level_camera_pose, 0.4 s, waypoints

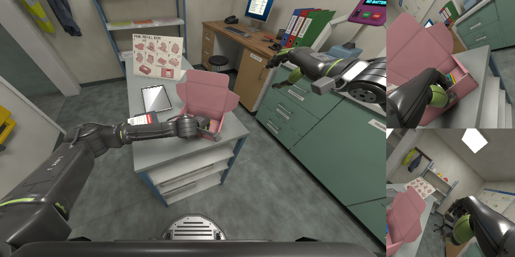R 265 204 413, -22 76 61, -25 -65 72, 52, tips 15 13 124, 21 81 125, 4 80 125, -12 81 122, -28 83 109. L 53 482 400, 9 98 18, -43 21 -88, 0, tips 16 -40 124, 23 -52 125, 5 -52 124, -12 -51 121, -27 -51 109. Base. Head 0 49. Camera 1386, 0 75 66, 100 0 0
R566551353478576561475435572052t500500500i500500500m500500500r500500500l500500500 L513620350509598518457521412000t500500500i500500500m500500500r500500500l500500500 B500500500 E500500

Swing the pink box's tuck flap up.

L521620350505598521479521405000t501470485i496517492m500506497r501504498l501501500
